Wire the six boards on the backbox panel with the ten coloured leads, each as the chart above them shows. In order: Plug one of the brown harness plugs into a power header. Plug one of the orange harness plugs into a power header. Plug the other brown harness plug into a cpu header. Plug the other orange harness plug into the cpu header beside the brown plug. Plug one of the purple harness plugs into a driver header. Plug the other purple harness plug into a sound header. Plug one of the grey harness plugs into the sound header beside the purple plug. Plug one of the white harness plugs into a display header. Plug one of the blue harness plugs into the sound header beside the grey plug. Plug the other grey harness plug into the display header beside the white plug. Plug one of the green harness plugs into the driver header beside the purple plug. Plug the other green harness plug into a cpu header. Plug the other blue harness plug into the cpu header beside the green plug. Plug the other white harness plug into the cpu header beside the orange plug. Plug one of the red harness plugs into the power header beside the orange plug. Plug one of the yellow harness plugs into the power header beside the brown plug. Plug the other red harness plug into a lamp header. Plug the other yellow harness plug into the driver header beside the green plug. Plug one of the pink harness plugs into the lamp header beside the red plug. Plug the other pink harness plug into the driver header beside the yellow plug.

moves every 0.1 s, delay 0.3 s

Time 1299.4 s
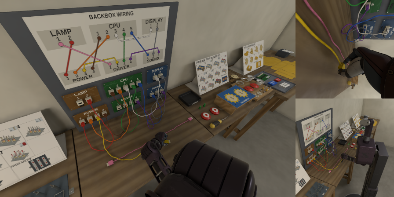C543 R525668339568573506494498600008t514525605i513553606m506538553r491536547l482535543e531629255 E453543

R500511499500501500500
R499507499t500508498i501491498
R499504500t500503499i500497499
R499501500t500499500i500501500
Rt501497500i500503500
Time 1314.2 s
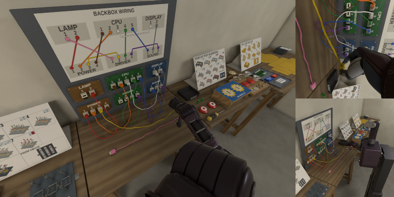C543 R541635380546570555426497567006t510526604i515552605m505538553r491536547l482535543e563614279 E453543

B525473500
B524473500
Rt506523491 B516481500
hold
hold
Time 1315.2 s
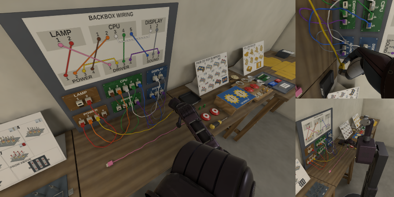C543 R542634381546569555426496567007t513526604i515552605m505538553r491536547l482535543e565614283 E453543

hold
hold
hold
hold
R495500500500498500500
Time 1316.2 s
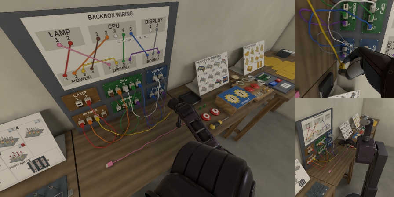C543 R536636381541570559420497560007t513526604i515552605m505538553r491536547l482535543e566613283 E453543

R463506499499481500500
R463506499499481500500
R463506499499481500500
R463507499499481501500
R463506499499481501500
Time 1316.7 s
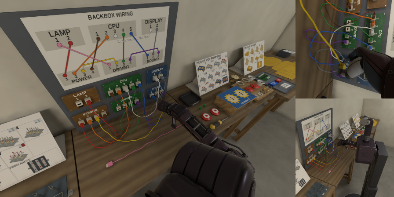C543 R518639381522570567406498533007t513526604i515552605m505538553r491536547l482535543e569607291 E453543

R464506498498481500500
R463506498498480500500e495476535
R463506499499481500500e490476536
R463506499499481501500t502524491i503475489e485477536
R465506499499481500500e480485530
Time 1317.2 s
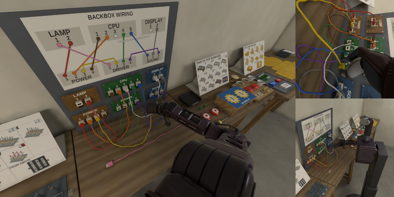C543 R498643380497572569400498498007t513526604i515552605m505538553r491536547l482535543e569597306 E453543

R465506500499482500500e475502520
R464505499499481500500
R463505499499482501500t503526490
R465505501499483501500
R471506506499487500500
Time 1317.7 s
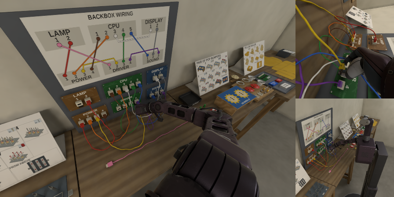C543 R479646380475573563406498465007t512525604i513551605m505538553r491536547l482535543e557594319 E453543

R477506511499492500500
R483505514500496500500
R488504514
R492503511
R495502506
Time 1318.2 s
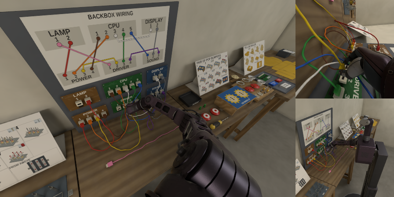C543 R465649385462574555415496447007t511525604i513552605m505538553r491536547l482535543e538601323 E453543

R497501502
hold
R499500500
hold
hold
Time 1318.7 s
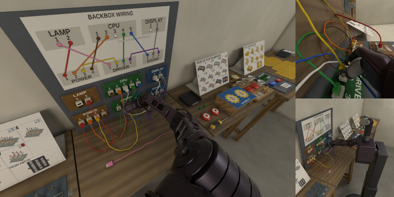C543 R462650389462574556416496447007t511525604i513552605m505538553r491536547l482535543e532601325 E453543

hold
R499500502499502502500
R498501504499503503500
R497501504
R497500503500501501500
R497500502
R498500501
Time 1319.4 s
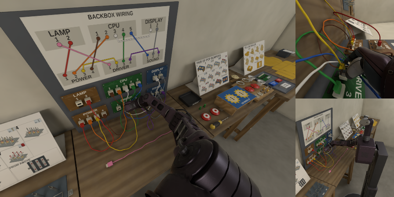C543 R462651390461573556414493449007t511525604i513552605m505538553r491536547l482535543e531601325 E453543

R498501501502500500500
R497501502
R497500502500500499500
R497499503497500497500
R497499503498500497500
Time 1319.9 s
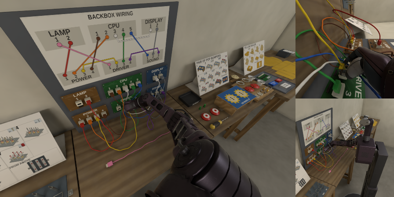C543 R461651391460572557414493449007t512525604i513552605m505538553r491536547l482535543e529602325 E453543

R498500503501500499500
hold
R498501502
R498501502501500500500
hold
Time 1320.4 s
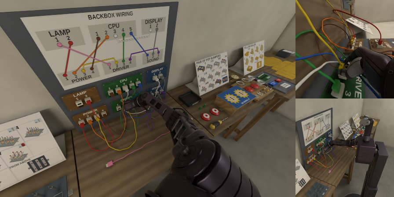C543 R461650392462573556414495449007t512525604i513552605m505538553r491536547l482535543e528601326 E453543

hold
R497502503502500502500t504529487i506471486
R498503503504500503500t504532485i506469483
R498501503501500501500t504533484i507468482
R497499504497500498500
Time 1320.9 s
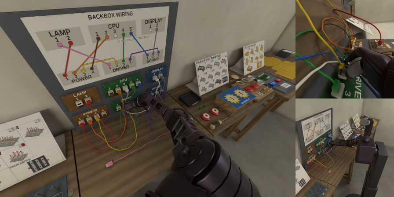C543 R461651392460572557415494448007t513525604i513552605m505538553r491536547l482535543e528601326 E453543

R497498505495500496500
R497498505495500496500
R497500504500500499500
R497503504506500502500
R498505504509500504500
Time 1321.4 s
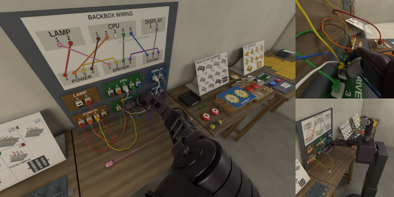C543 R461650392462575554415494448006t513526604i513552605m505538553r491536547l482535543e526600327 E453543

R498504503508500504500
R497501504501500500500
R496498506494500496500
R496495507490500493500
R496495507490500493500
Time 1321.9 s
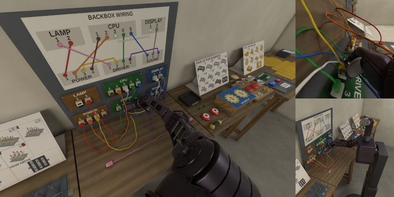C543 R460651393458569560416495447006t513526604i513552605m505538553r491536547l482535543e527602325 E453543

R497499506498500498500
R497503504506501503500
R498503504507501503500
hold
hold
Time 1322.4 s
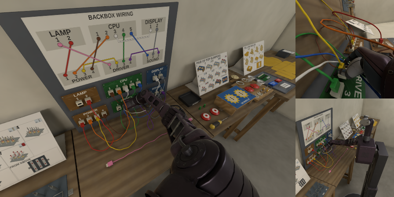C543 R460650393462575554416496446006t514526604i513552605m505538553r491536547l482535543e525599328 E453543

R497501505
R497502505501500501500t504536481i508465479
R496504506506500503500t504538479i508463477
R496505507511499504500i508463476
R496502507504500500500
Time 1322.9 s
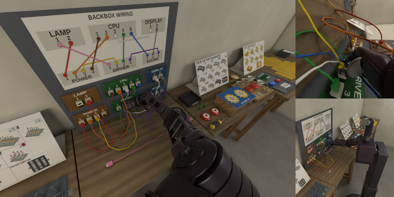C543 R460651393460572557416496446006t514526604i513552605m505538553r491536547l482535543e525600327 E453543

R495498508493500495500
R494495509487500492500
R495494509488501492500
R496499507498501498500
R497504504508501505500e508505495
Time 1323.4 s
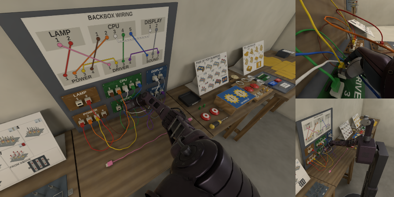C543 R460650394462575554417497445006t515527604i514552605m505538553r491536547l482535543e522598329 E453543

R498506502514500508500
R498507503513500507500
R497504504503501501500
R496500505492501494500
R495497507487500491500
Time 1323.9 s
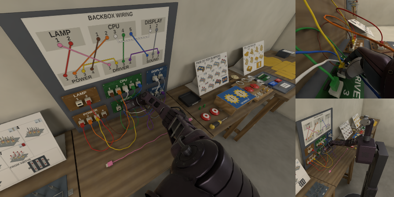C543 R459651394457567561417498444005t514527604i513553605m505538553r491536547l482535543e525601327 E453543

R496496507488500492500
R497499505498501498500
R497503503507501504500
R498503503508500505500
hold
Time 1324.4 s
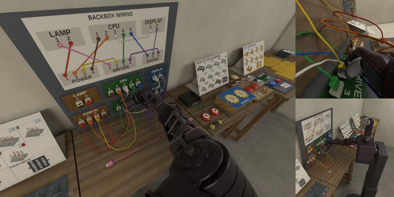C543 R460650394464578551417498445005t515527604i514553605m505538553r491536547l482535543e521596330 E453543

hold
R498501502
R499501499t501527487i505470485m500500502r500500501l500500501
Rt499508497i501490496m500498504r500499503l501499504
R499500500t499493501i500505500m500499508r500498507l501498505
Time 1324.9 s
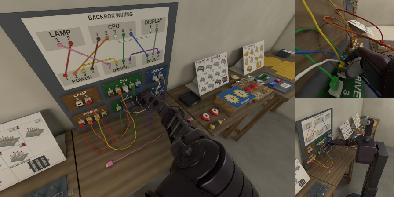C543 R460651394461573556417498444005t515527604i513553605m505538553r491536547l482535543e524599329 E453543

R500497499t498492501i499508500r500499504l501499506
R501493497t499491500i500508500l500499505
R503487493t499495500i499507500m500500502r500500502l500500504
R505482490t500499500i500505500
R505482490m500500501
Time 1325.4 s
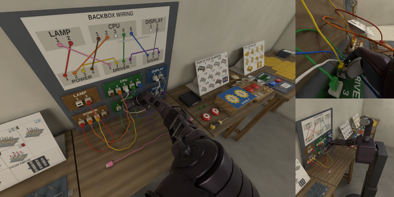C543 R461649392461573556417498445017t513519604i513559605m505536561r491535552l482533550e527599327 E453543

R504484492i500499500r500500501
R501490495i500498500l500500499
Ri500497500r500499501
hold
hold
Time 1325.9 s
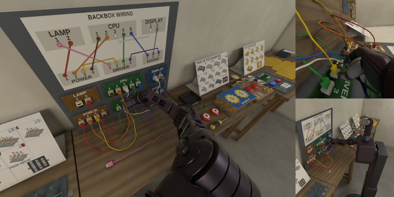C543 R463642389461573557417498445018t513519605i513562605m505536562r491535555l482533551e536597327 E453543

R500499498
hold
hold
hold
hold
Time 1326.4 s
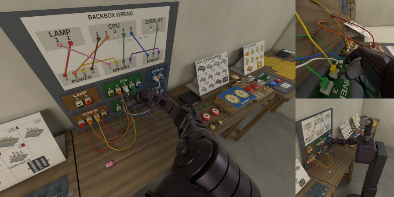C543 R463642389461573556417498445017t513519605i513560605m505536562r491534555l482533551e537597326 E453543

R500499499
hold
hold
hold
hold
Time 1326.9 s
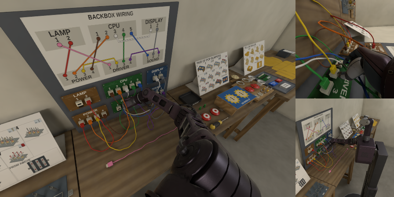C543 R463642389461573556417498445017t513519605i513560605m505536562r491534555l482533551e537597326 E453543

hold
hold
hold
R501498495498501500500
R503498489495503501500
R506498482492506502500
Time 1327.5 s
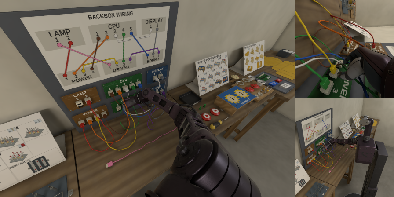C543 R463642389461573556417498445017t513519605i513560605m505536562r491534555l482533551e537597326 E453543

R507497476489509503500
R508496472486510504500e527493494
R508496471486510504500
R508497471486510503500
R508497471486510503500
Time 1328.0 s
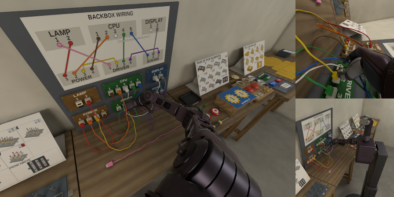C543 R466641379464580548411486457017t513519605i513560605m505536562r491534555l482533551e547596324 E453543

R508497471485510504500
R508497471485511504500
R505497472486511504500
R500496473486510503500
R490496473485510503500
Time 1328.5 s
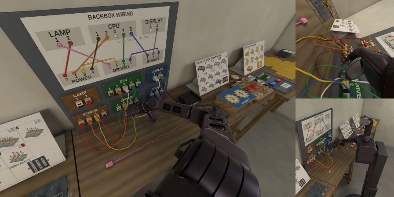C543 R471640363467589532406472481017t513519605i513560605m505536562r491534555l482533551e560589321 E453543

R481496474485510504500
R474496475485511504500
R471496475485511504500
R471495476486511503500
R472495477486511503500
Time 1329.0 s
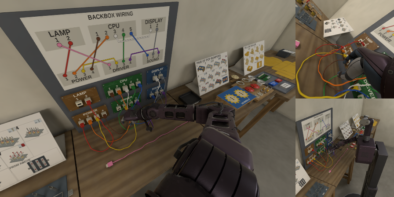C543 R465638349465593515407464507017t513519605i513560605m505536562r491534555l482533551e561588320 E453543

R472496477486511504500
R472496476486511504500
R472496477486511503500
R475496479487509503500
R481497484490507503500
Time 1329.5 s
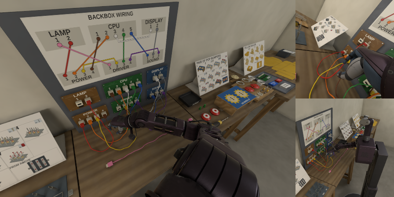C543 R450636337460592498414463536017t513519605i513560605m505536562r491534555l482533551e551608310 E453543

R487498489494505502500
hold
R498500498
R499500499500500500500
hold
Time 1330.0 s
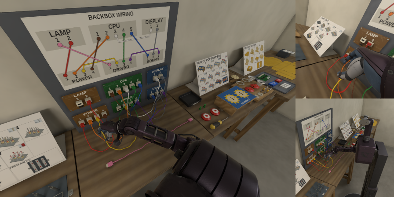C543 R441634329456589488420467551017t513519605i513560605m505536562r491534555l482533551e542617304 E453543

hold
Re507488515
Re512476529
Re511471532
Re508471530
Re505471528
Re502472525
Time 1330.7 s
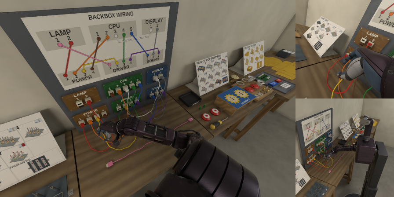C543 R441634329456589489420467551017t513519605i513560605m505536562r491534555l482533551e545609313 E453543

Re500473522
Re498474520
Re497476518
Re496478516
hold
